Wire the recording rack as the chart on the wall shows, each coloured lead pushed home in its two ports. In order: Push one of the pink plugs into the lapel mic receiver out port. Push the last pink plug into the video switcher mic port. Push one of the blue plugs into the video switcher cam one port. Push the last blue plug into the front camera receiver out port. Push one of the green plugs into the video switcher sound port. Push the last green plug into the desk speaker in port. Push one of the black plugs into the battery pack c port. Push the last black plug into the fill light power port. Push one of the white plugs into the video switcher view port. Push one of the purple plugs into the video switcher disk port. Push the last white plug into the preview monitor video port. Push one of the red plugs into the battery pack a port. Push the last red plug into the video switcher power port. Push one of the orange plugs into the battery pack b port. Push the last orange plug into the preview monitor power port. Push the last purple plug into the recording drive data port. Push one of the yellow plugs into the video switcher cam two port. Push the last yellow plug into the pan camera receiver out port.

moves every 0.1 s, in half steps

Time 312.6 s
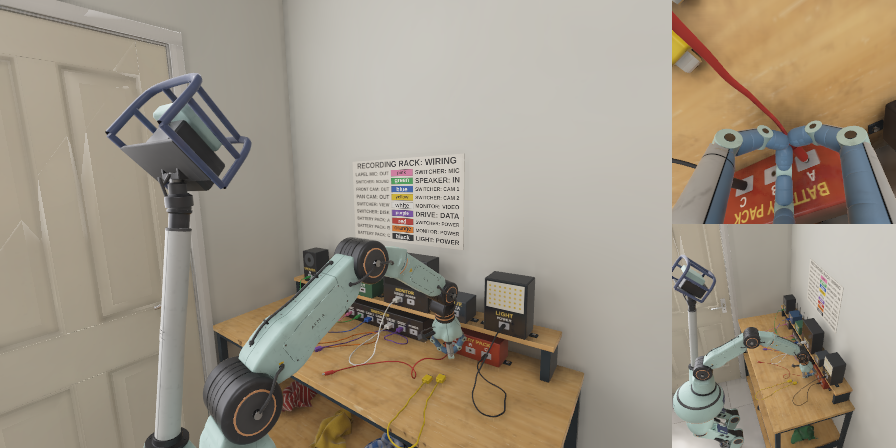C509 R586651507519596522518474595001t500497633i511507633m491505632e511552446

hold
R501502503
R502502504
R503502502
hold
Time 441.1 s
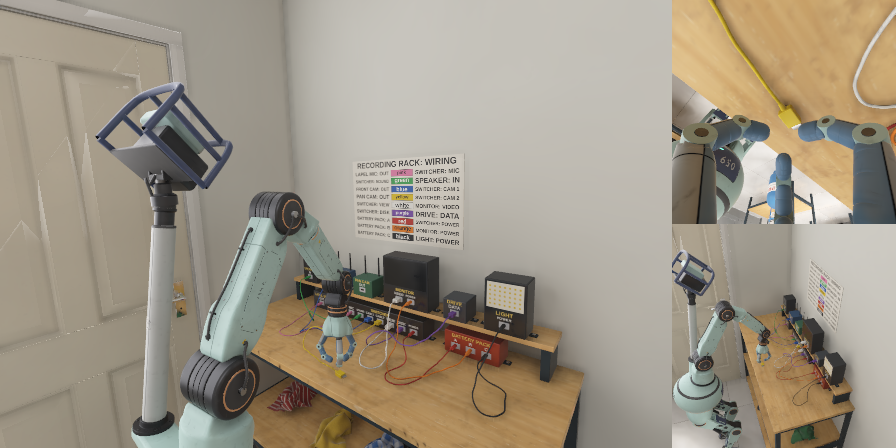C509 R494645492497599485592497460034t500475633i522512633m478512633e463522449

hold
hold
hold
R492512507500504500500t500498500i502501500m498501500
R482524515500506500500
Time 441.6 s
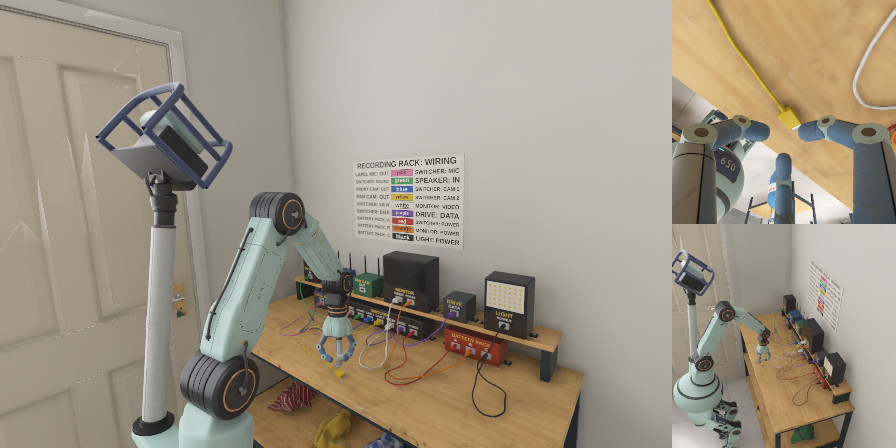C509 R493646493497599485591497459035t500475633i522512633m478512633e463522450

R484530516500506500500
R489532512
R494530506502502501500
R497526501
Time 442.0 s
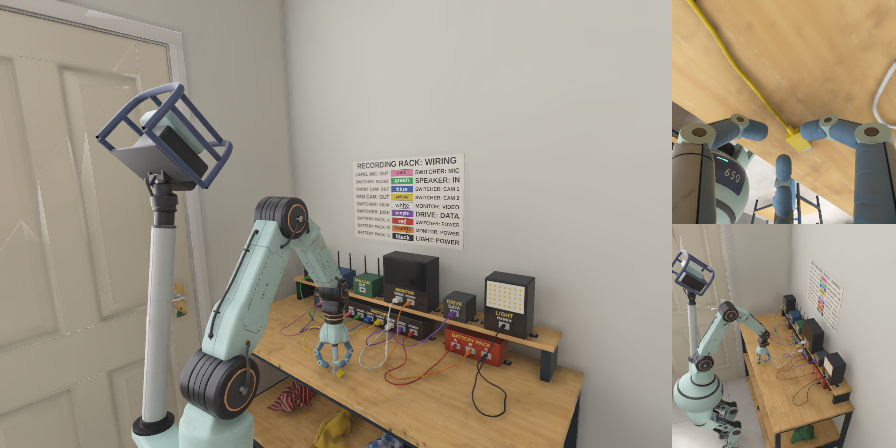C509 R490653495496599486590497457038t500473633i524513633m476513633e465526454

R500520500
R500516500
hold
hold
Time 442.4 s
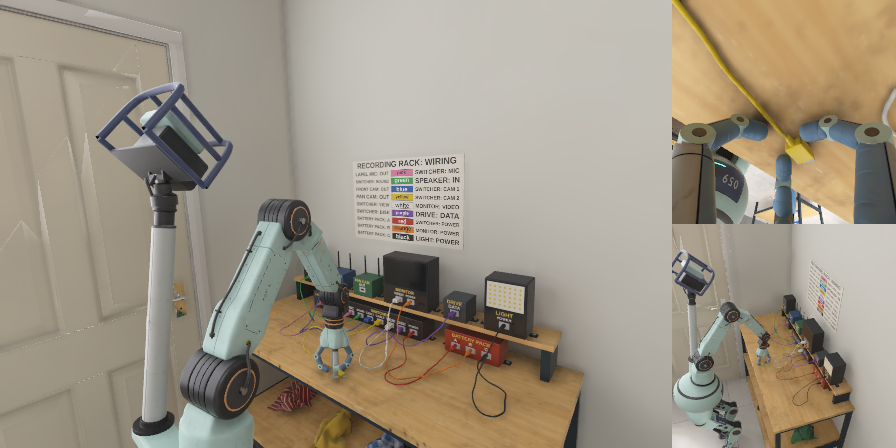C509 R490656495496599486590498456038t500473633i523513632m476513633e466527456

hold
Rt500506500i497498501m505498500
hold
Ri497498501m505498500
Rt500503500i496498501m505497500
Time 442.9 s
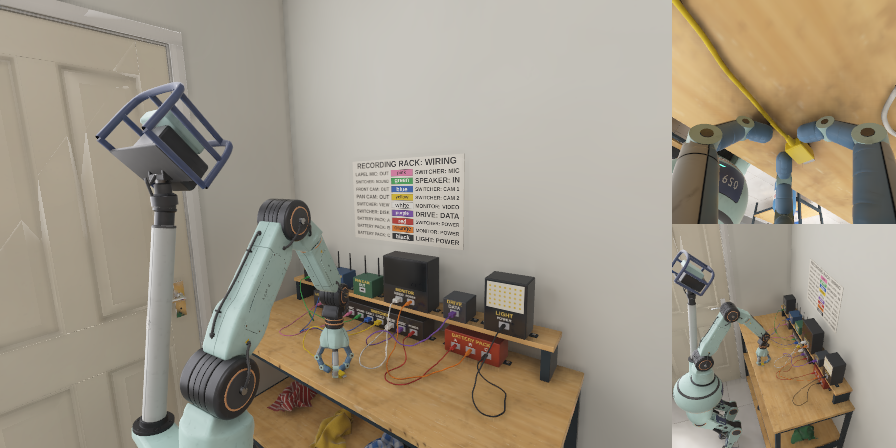C509 R490656495496599486590498456029t500479633i520512632m481511633e466527456

Rt500503500m504497500
Ri496498501m505497500
Rt500504500i501500501m500500499
Rm500501499
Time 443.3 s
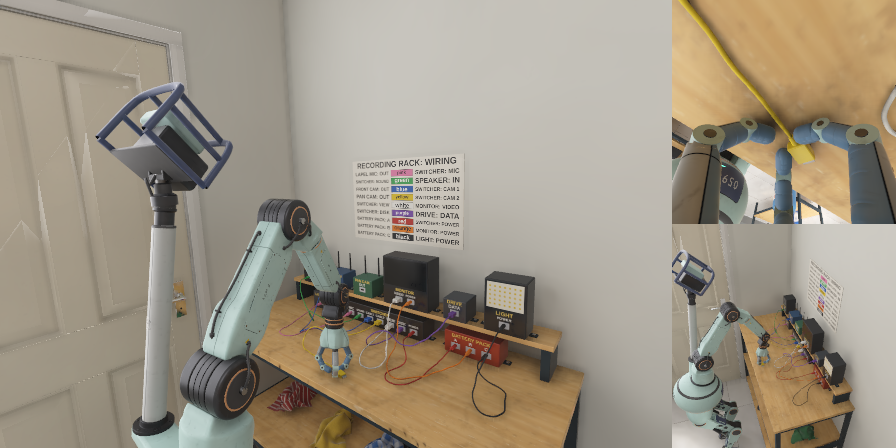C509 R490656495496599486590498456021t500482633i517510632m485509633e466527456

Rt500504500
Rt500504499
Rt500504499
Rt500504500
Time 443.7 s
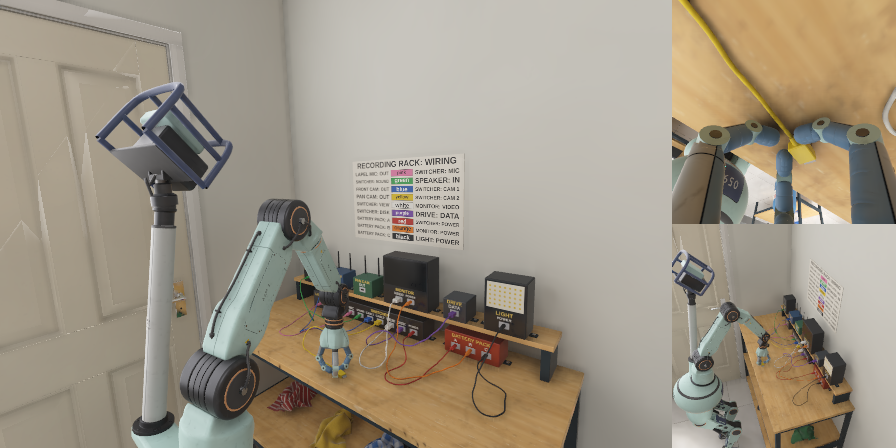C509 R490656495496599486590498456019t500487632i518510632m483510632e466527456

Rt500504500
Rt500504500
Rt500504500
Rt500504500
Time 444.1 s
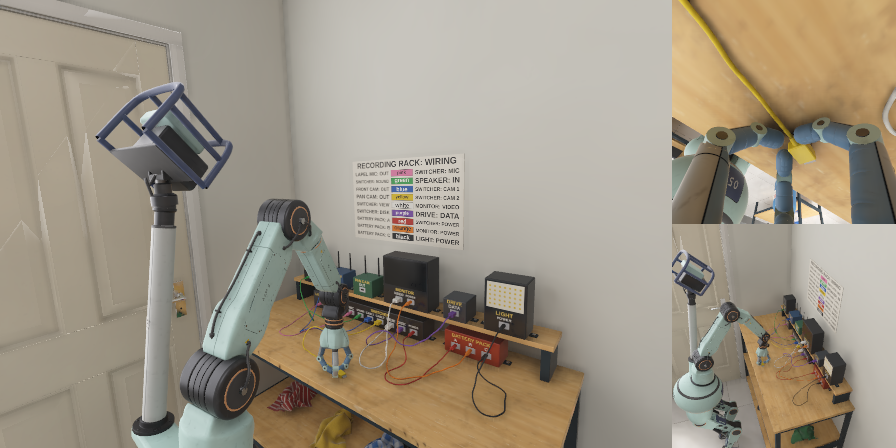C509 R490656495496599486590498456016t500492632i518510632m483510632e466527456

Rt500504500
Rt500501499i497498499m503498499
Rt500503497i493496497m508495496
Rt500506495i489494494m511493493
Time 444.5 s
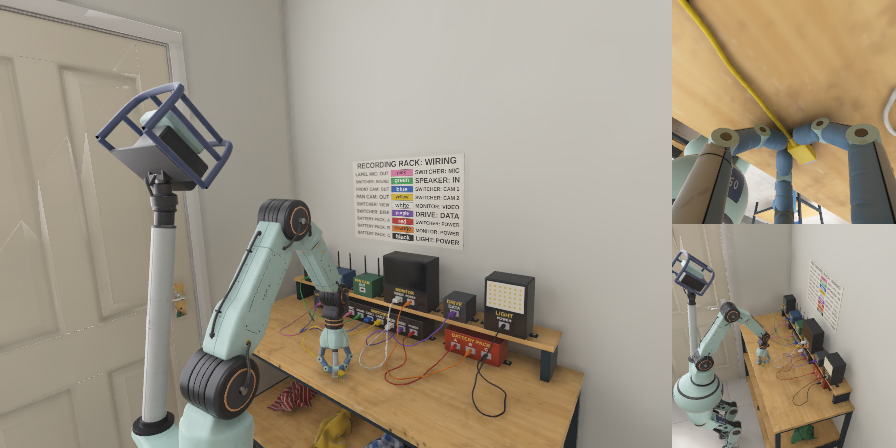C509 R490656495496599486590498456010t500495631i516509631m486508632e466527456

Ri490495494m510494494
Rt500505497i491495495m509496495
R500494500i490495495
R500480500t500503498i492496496m506498497
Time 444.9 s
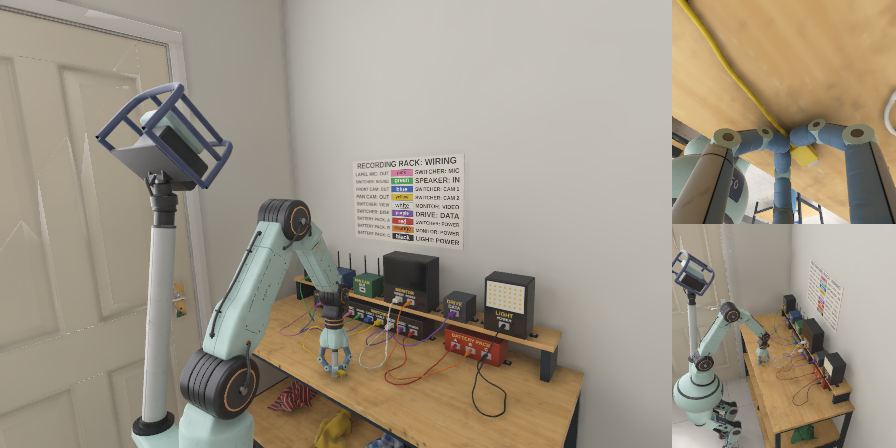C509 R490656495496599486590498456004t500498630i514507631m489504630e466527456

R500464500t500501500i495498498m503500499
R500452500i496498498m502501500
R500458500
R500478500
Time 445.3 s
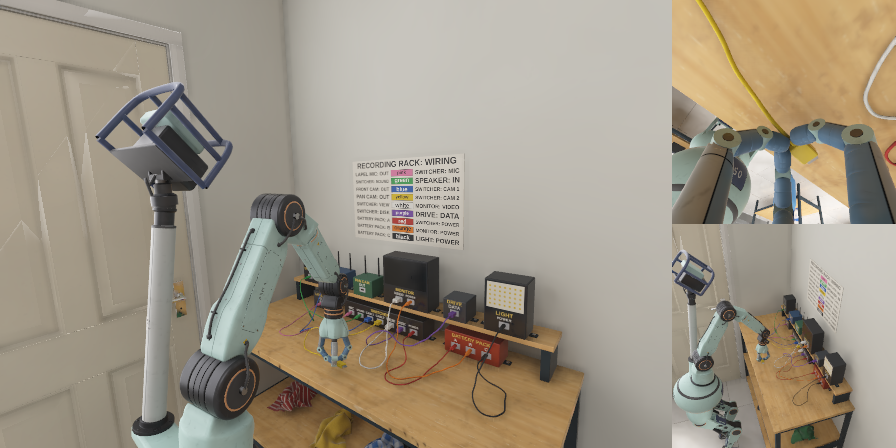C509 R490647495496599486590498456005t500498631i515507632m489505631e463523451

hold
Rt500501500m503500499
hold
Ri495498498
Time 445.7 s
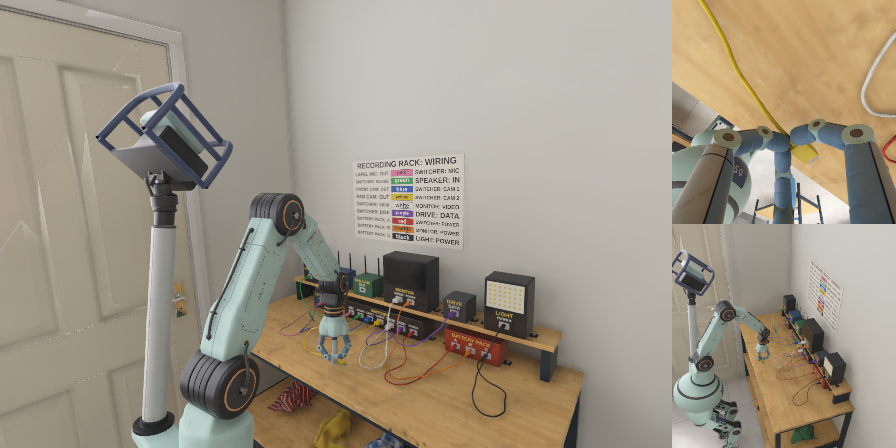C509 R490646495496599486590498456005t500498631i515508632m489505631e463523451

hold
hold
R498500499
hold
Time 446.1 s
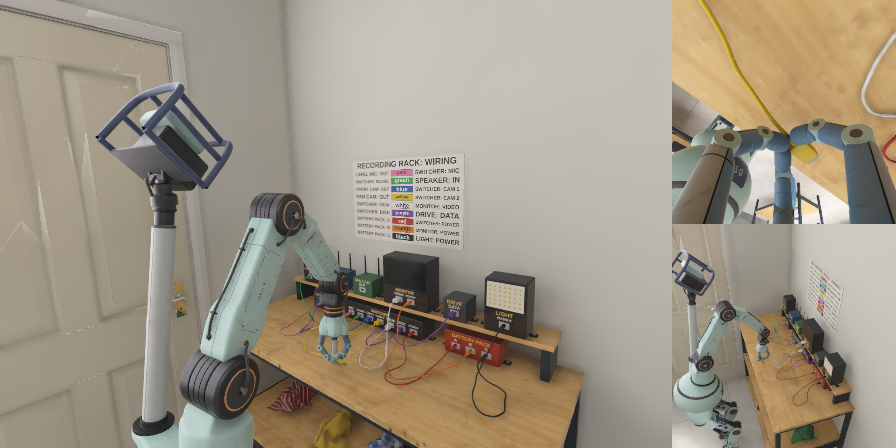C509 R490646495496599486590498456005t500498631i515508632m489505631e463523451

hold
hold
R496460516499492497500t500502499
R490418534500480496500
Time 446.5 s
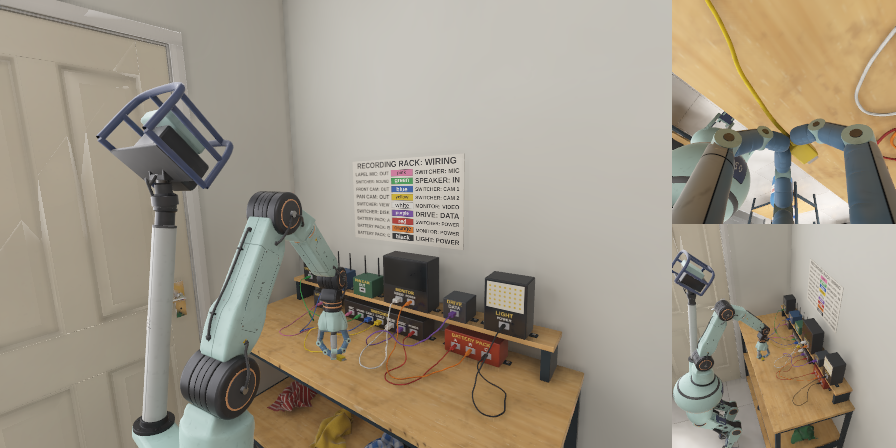C509 R490640498498599486592496461005t500498631i514508632m489505631e461522449

R484394544503462495500
R482390552504444493500
R479400566505432491500
R478420584507424492500
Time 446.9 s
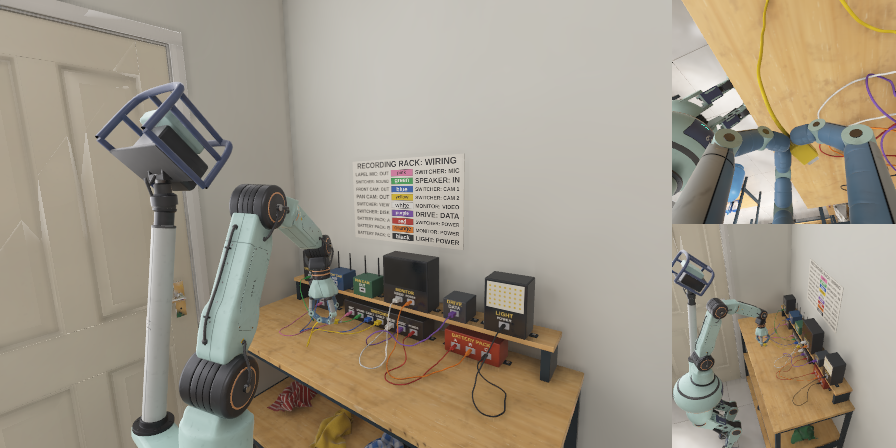C509 R486617511509599491600491504004t500498631i514508633m489505631e454517443

R495458605510420494500
R520496619512418495500
R541514622512418495500
R552516619514420496500
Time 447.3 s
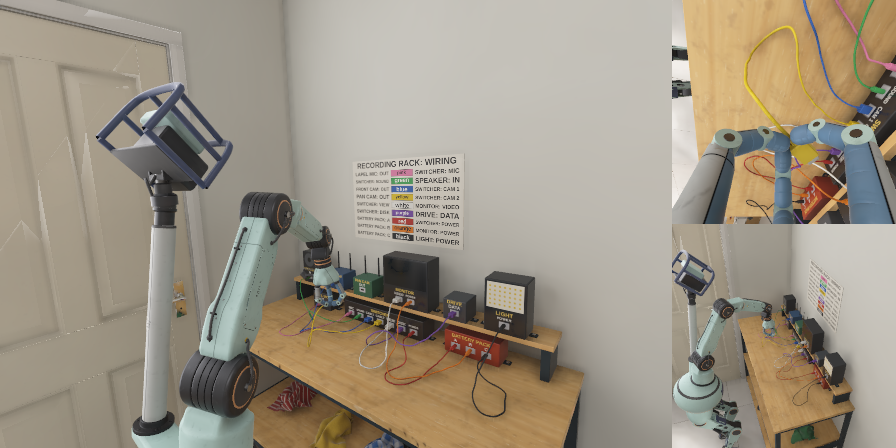C509 R491616537513599506578486561004t500498631i514508633m489505631e456522453

R557516618514424499500
R559518614513432501500
R561520606511444501500
R559520594509460500500
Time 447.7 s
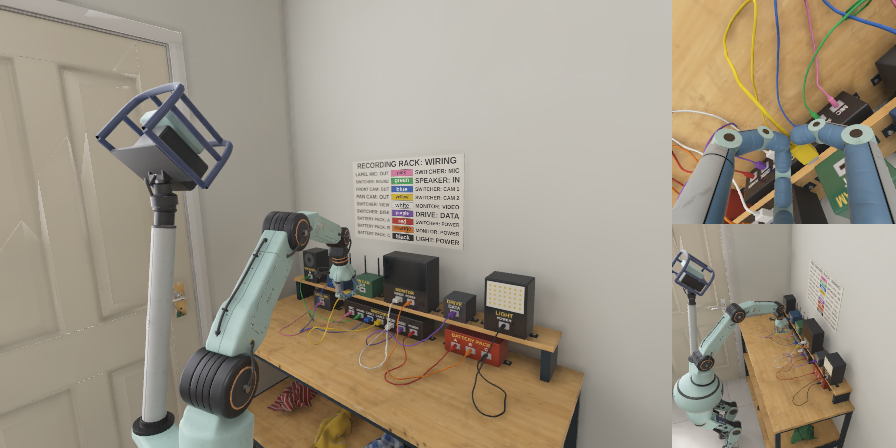C509 R503619561506598518543481588004t500498631i514508633m489505631e465536469

R550516570506478501500
R538512547
R521508524
hold
